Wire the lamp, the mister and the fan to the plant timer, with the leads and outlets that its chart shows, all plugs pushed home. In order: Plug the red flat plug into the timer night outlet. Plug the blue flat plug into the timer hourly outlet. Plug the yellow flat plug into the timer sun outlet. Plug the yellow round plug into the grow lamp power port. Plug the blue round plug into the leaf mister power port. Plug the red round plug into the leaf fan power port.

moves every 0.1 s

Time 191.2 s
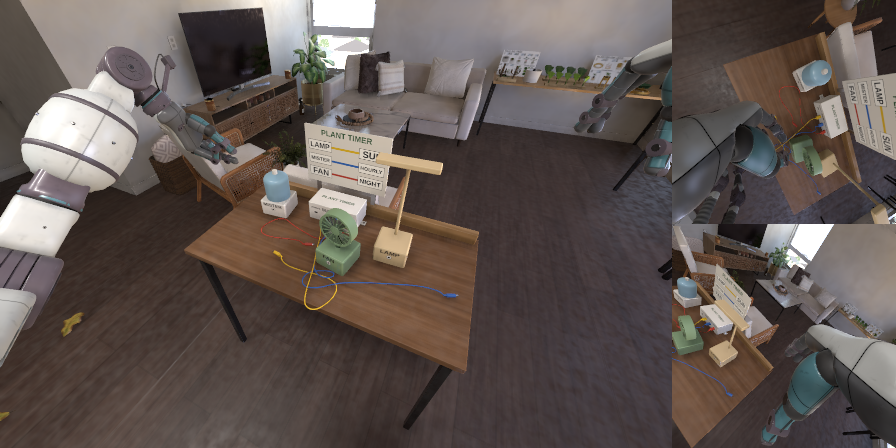C542 R609542347500600500507500600119t521486652i530630654m506630655e667558254 L432579416591540492536412471000t523439648i530396655m509446593e373585310

B516524492
B518528491
L499500501 B520531490
B522534490
B523535489
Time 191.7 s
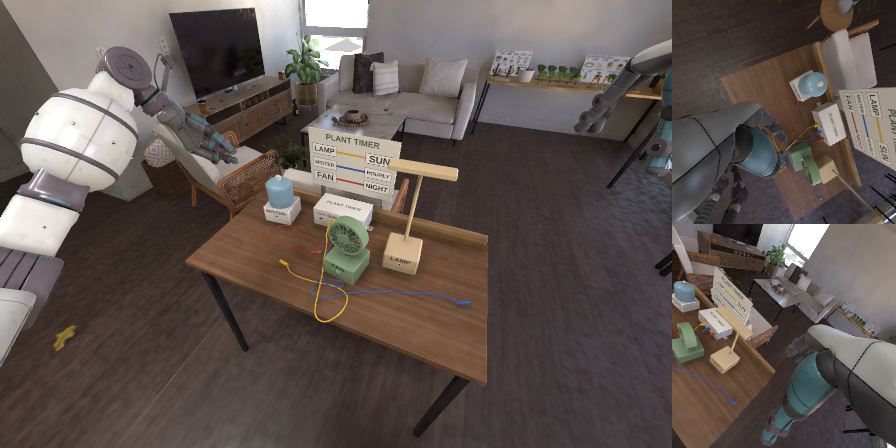C542 R609542347500600500507500600119t521486652i530630654m506630655e667558254 L431579416591540492536412471000t523439648i530396655m509446593e373585310

B524537488
B525538487
B526539487
B526539488
B525539488
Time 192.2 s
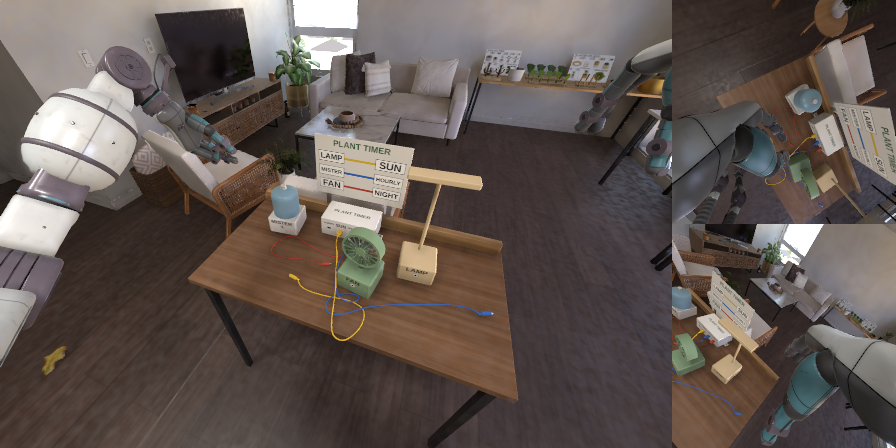C542 R609542347500600500507500600119t521486652i530630654m506630655e667558254 L431579416591540492536412471000t523439648i530396655m509446593e373585310

B524537488
B523535488
B522533490
B520530491
B517526492
